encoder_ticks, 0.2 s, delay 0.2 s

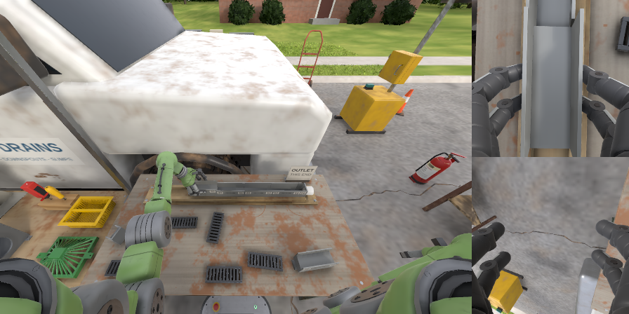R joints 71 -20 62 81 41 -118 -120, 238 -641 1041, 16 -42 -89, 5 91 -42, 95, tips 19 -55 147, 18 56 147, -18 56 147, -18 -55 147. L joints 11 10 58 21 63 -109 22, 602 181 938, 9 -46 -88, -99 0 -10, 49, tips 18 34 146, 18 -31 146, -18 -31 146, -18 34 146. Torso joints 804. Base. Head 0 45. Camera 116 -1 1653, 70 0 -71, 0 -100 0
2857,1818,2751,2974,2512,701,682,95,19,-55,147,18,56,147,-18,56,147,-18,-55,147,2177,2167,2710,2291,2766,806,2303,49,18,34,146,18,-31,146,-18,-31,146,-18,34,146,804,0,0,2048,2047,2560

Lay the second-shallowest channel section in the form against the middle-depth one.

2858,1818,2751,2974,2512,701,681,96,19,-56,147,18,56,147,-18,56,147,-18,-56,147,2172,2242,2646,2241,2759,800,2314,34,18,-4,130,18,23,115,-18,23,115,-18,-23,115,804,0,0,2048,2049,2560
